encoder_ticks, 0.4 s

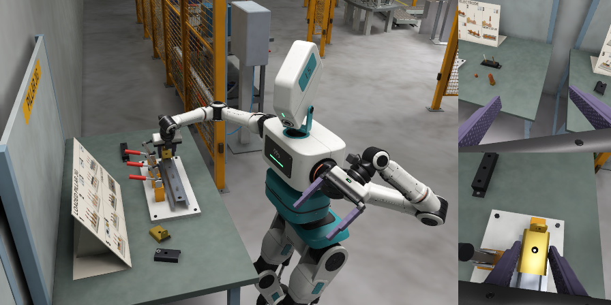R joints 78 70 -73 96 -121 112 115, 432 -552 105, -8 -51 -86, -99 13 1, 53. L joints 99 133 -37 140 -61 80 34, 264 416 349, 80 5 -60, 20 -96 19, 128. Torso joints 343. Base. Camera 899 1220 1130, -36 -80 -49, -91 41 1
2931,2845,1219,3135,666,3318,3357,53,3173,3563,1628,3640,1349,2954,2429,128,343,0,0,2048

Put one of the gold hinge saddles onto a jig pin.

2901,2846,1211,3135,658,3286,3373,43,3174,3564,1628,3640,1349,2954,2429,128,343,0,0,2048
